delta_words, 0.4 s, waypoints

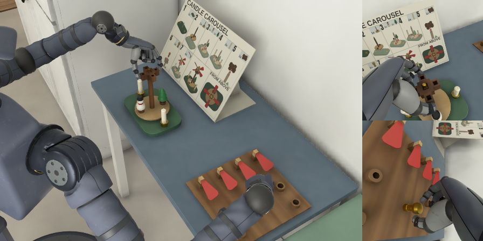R 232 1023 686, 44 90 9, -20 0 98, 19, tips 15 22 124, 15 68 126, 6 44 74, -10 41 66, -21 39 59. L -114 882 1114, 20 91 -35, -86 -1 -51, 46, tips 16 -6 125, 15 -89 125, 6 -45 63, -10 -43 56, -22 -42 51. Base. Camera 1838, 0 71 71, 100 1 0

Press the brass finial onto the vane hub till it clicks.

R right 0 close 10t500506500i501489500m500500500r500500500l500500500 L up 19 tipaway 0 open 12t500509500i500492500m500502509r500502507l501503506 B500500500
